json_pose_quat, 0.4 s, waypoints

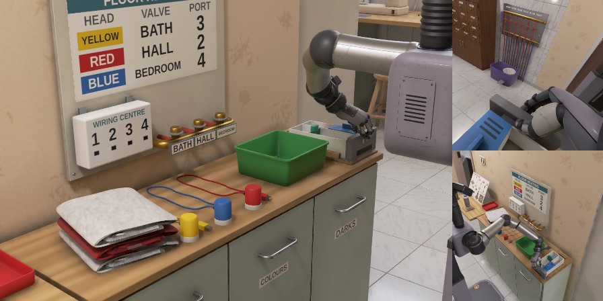R 403 -406 70, 4 -52 -85, -100 -2 -3, 15, tips 12 26 104, 17 54 106, 4 54 106, -9 34 55. Base. Camera -411 1186 619, 61 -73 -32, -77 -64 -1
{"arm": {"position": [0.403, -0.406, 0.070], "rotation": [0.178, 0.685, -0.677, 0.202], "gripper": 0.015, "thumb": [0.012, 0.026, 0.104], "index": [0.017, 0.054, 0.106], "middle": [0.004, 0.054, 0.106], "ring": [-0.009, 0.034, 0.055]}, "base": [0.000, 0.000, 0.000]}

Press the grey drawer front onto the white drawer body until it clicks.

{"arm": {"position": [0.403, -0.406, 0.075], "rotation": [0.178, 0.684, -0.678, 0.202], "gripper": 0.025, "thumb": [0.012, 0.022, 0.104], "index": [0.017, 0.061, 0.106], "middle": [0.003, 0.061, 0.106]}}
